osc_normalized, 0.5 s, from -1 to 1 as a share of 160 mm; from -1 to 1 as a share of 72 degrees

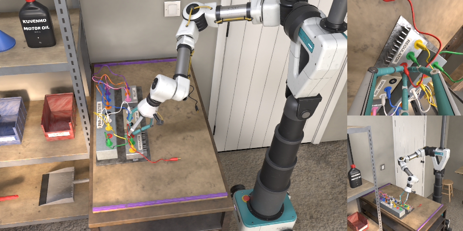R 673 -91 71, 46 -8 -88, 89 3 46, 11, tips 0 -11 197, 8 10 198, -11 5 199. Base. Camera 683 1005 1229, -12 -71 -70, -99 15 2

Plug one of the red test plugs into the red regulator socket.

[0.010, 0.009, 0.106, 0.064, 0.230, -0.011, 0.83, 0.000, 0.025, 0.006, -0.003, -0.014, 0.005, 0.010, -0.008, -0.001, 0.002, 0.000, 0.000]
